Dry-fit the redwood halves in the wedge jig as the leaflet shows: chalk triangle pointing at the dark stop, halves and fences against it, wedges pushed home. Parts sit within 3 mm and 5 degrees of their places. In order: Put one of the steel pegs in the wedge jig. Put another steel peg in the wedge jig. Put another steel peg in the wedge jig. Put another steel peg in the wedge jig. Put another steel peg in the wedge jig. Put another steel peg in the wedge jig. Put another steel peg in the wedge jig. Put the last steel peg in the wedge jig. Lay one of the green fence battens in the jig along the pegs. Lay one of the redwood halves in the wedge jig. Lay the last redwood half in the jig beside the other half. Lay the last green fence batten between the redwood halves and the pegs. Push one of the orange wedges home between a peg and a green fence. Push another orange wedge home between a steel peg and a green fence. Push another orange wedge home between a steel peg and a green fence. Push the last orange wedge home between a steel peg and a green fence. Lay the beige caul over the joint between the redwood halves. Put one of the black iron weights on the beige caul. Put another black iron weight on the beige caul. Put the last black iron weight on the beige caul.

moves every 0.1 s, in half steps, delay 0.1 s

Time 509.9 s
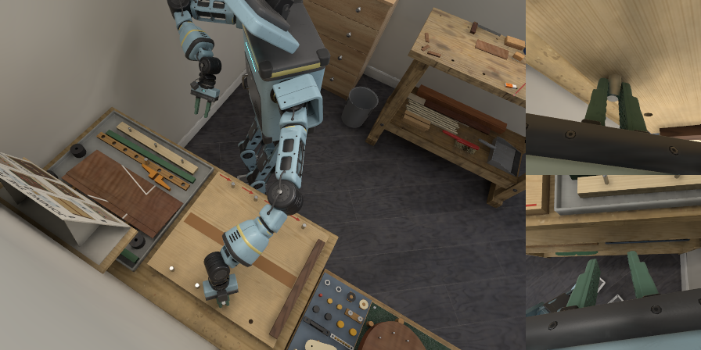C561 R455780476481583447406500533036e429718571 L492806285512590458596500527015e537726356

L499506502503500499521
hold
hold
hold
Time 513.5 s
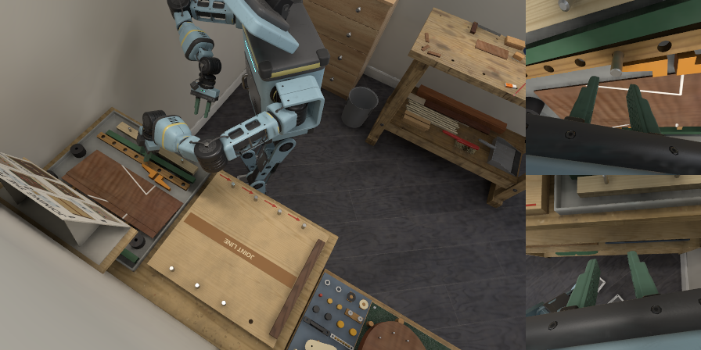C561 R455780476481583447406500533036e429718571 L398797429464591479550500414036e476727394

hold
hold
hold
L498522499
L498544499
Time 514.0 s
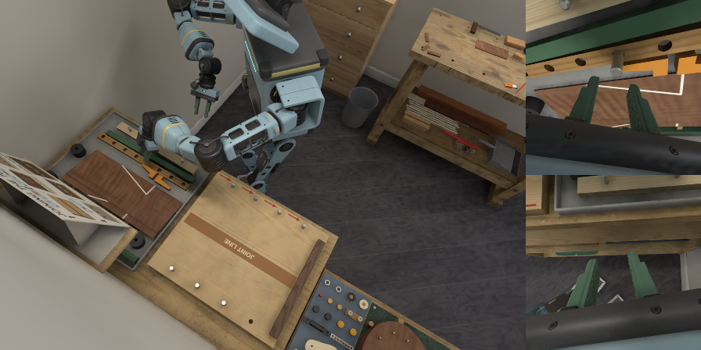C561 R455780476481583447406500533036e429718571 L398797429464591479551500414036e476728394

L500550500500502500500
L500538500499502502464
L502522501
L500508500
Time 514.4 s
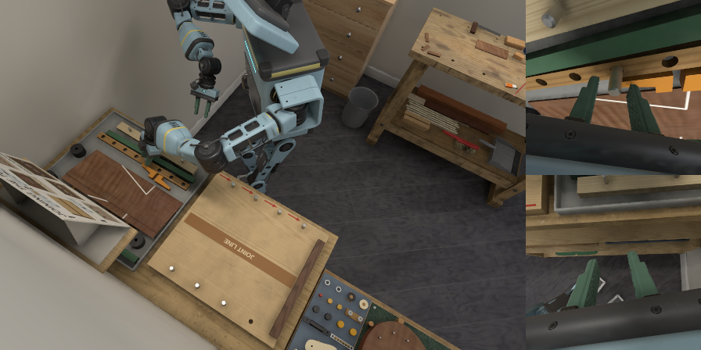C561 R455780476481583447406500533036e429718571 L398807429464591479550500413019e476733395

hold
hold
hold
L500496500
L500472500
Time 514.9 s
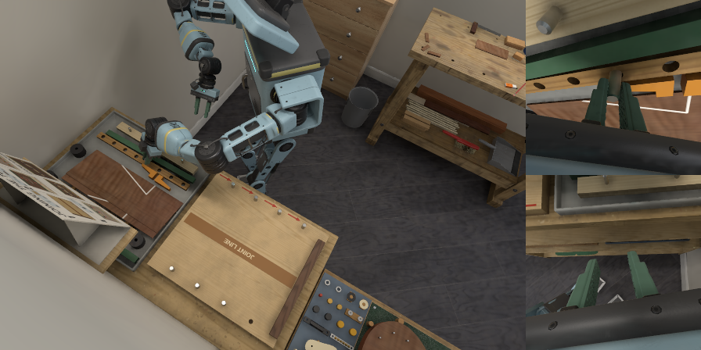C561 R455780476481583447406500533036e429718571 L398807429464591479550500413015e476733395

L502442497
L511424483500496500500
L527424465501492498500
L548450436501488498500e541464439
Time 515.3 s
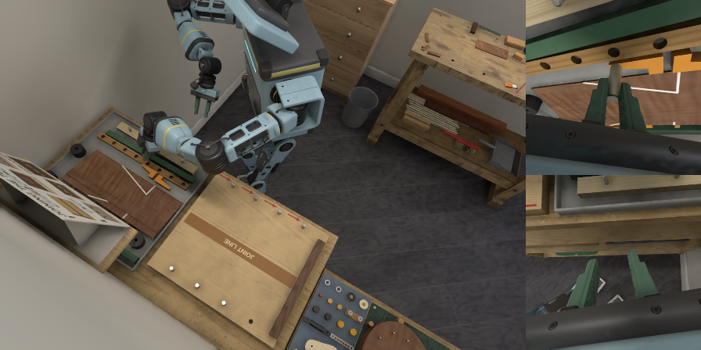C561 R455780476481583447406500533036e429718571 L401792425464591478552500415015e478725389

L568480408500482500500e560476424
L577496397500480500500e573490423
L577498397500480500500e580492430
L577498397500480500500e583492437
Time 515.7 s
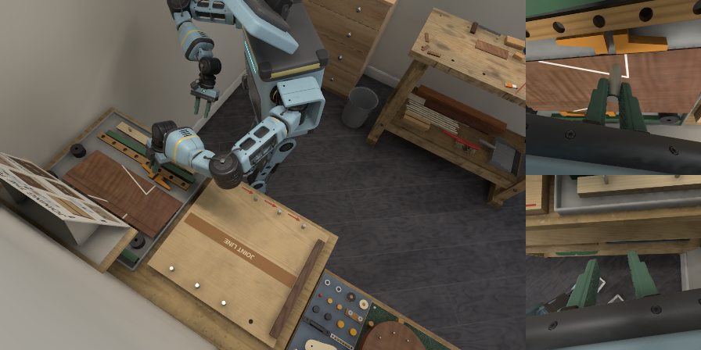C561 R455780475481583447406500533036e429718571 L417790404467591474564501423015e494721373

L577498397498480499500e586494443
L577500397498480499500e589496450
L576498399500480500500e592494456
L578500400501480498500e592494464
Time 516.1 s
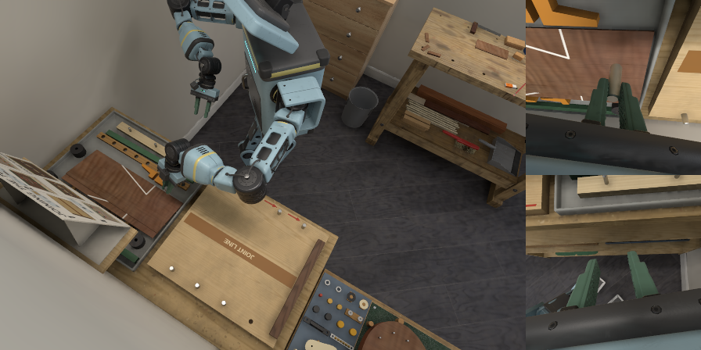C561 R455780476481583447406500533036e429718571 L434789382472591469575500434015e514720361

L579500399500480500500e593494469
L576500399500480500500
L579502399498480499500
L577500397498480499500
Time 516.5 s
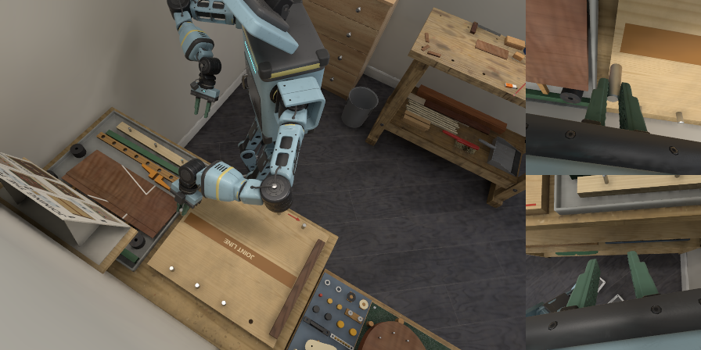C561 R455780476481583447406500533036e429718571 L451789359477591464584500446015e535719356

L578502400500480500500
L578502400500480500500
L578502400498480499500
L578504400498480499500
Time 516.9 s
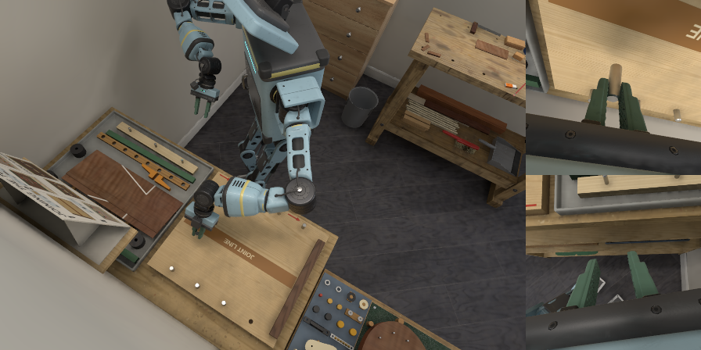C561 R455780476481583447406500533036e429718571 L468790337483591461591499459015e552719355

L577502397500480500500
L576504399500480500500
L578506400500480500500
L578504400500480500500
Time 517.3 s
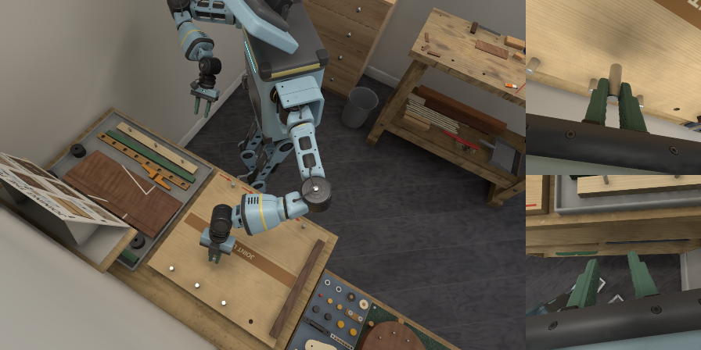C561 R455780476481583447406500533036e429718571 L486791314489591459596500474015e562718357

L578504400498480499500
L578504400498482499500
L580506401500482500500
L578506400500480500500
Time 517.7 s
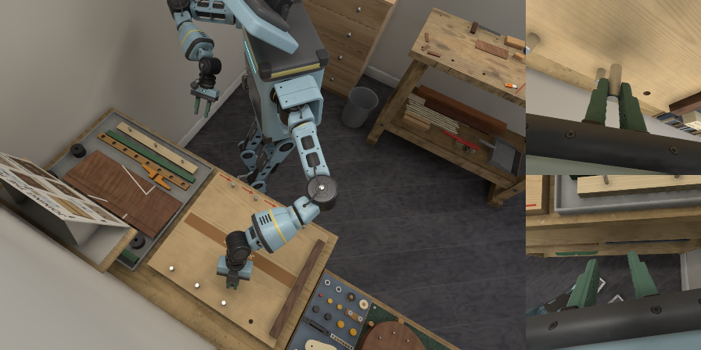C561 R455780476481583447406500533036e429718571 L503792292496591458599499488015e565717358

L574508407500480500500
L557516429498486499500
L536524454498490499500
L517518477
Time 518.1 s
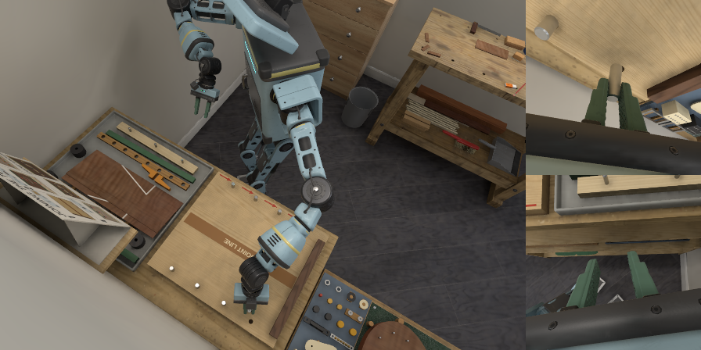C561 R455780476481583447406500533036e429718571 L516795276501591458600499500015e560719356

L504506493
hold
hold
hold
L499514483
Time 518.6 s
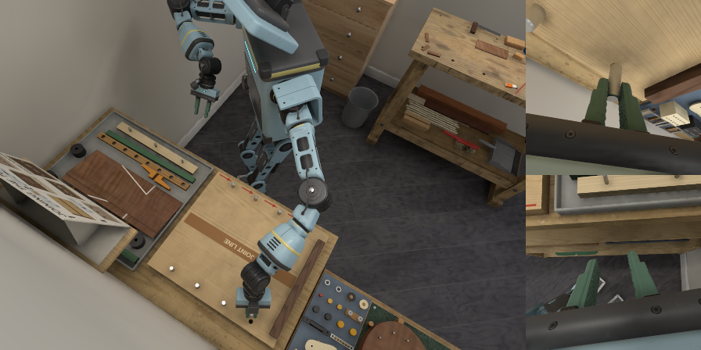C561 R455780476481583447406500533036e429718571 L517796275501591458600499500015e559719356

L502526468
L500528474
L499526490
L500528500
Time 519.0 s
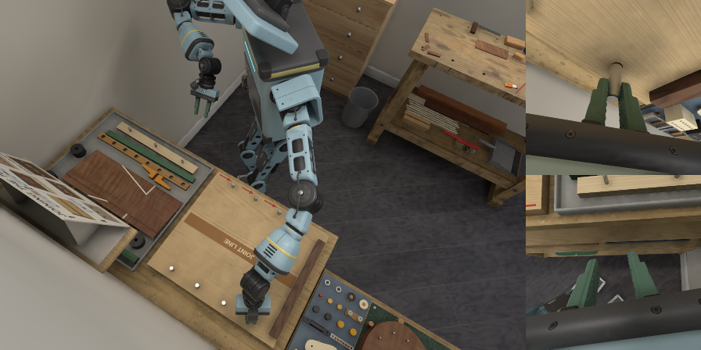C561 R455780475481583447406500533036e429718571 L517802270501591458600499500015e552723356

L500532500
L500522500
hold
hold
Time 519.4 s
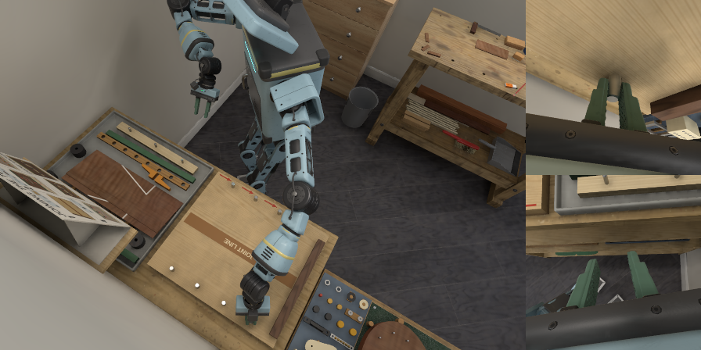C561 R455780476481583447406500533036e429718571 L517806270501590457600499500015e550725356

L499504502502500501521
hold
hold
hold
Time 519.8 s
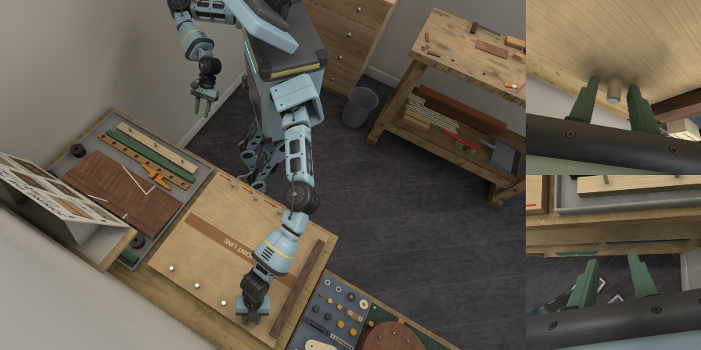C561 R455780476481583447406500533036e429718571 L517807271501591458600499500036e550725356

L502494501
L501478498
L501460498
L500454500
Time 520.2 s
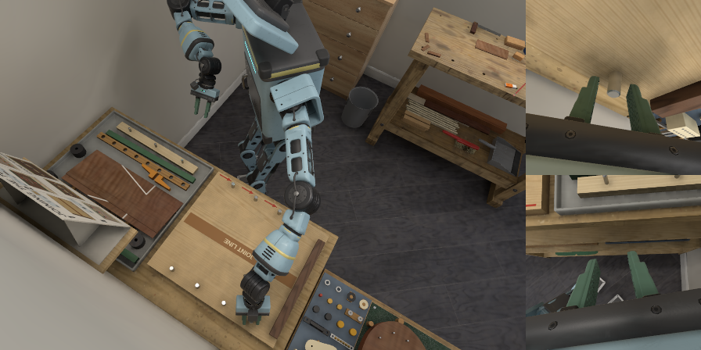C561 R455780476481583447406500533036e429718571 L517802270501591458600499500036e552723356

L500458500
L500474500
hold
hold
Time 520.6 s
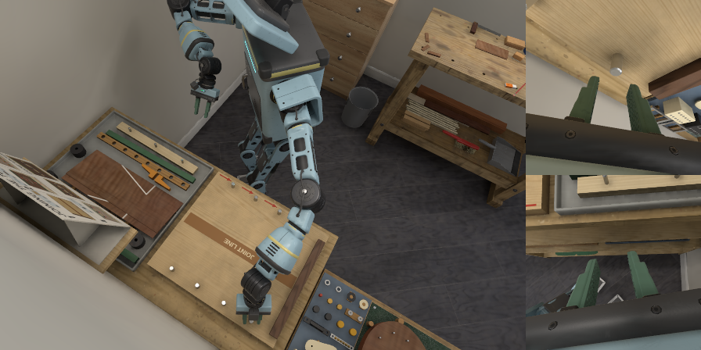C561 R455780476481583447406500533036e429718571 L517796270501591458600499500036e554721356

hold
R475504513508512495500
R450508527514524492500
R437508531515530491500
R435510535515532491500
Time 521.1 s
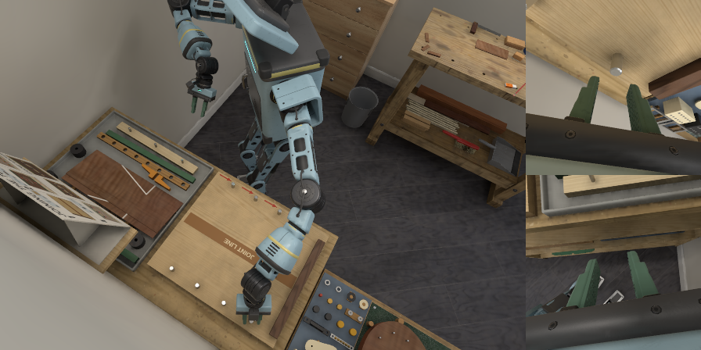C561 R448781479479587455410501544036e429716573 L517796270501591458600499500036e554721356

R434510536510534495500
R432508540504534500500
R434508541500534504500
R438508541493534507500
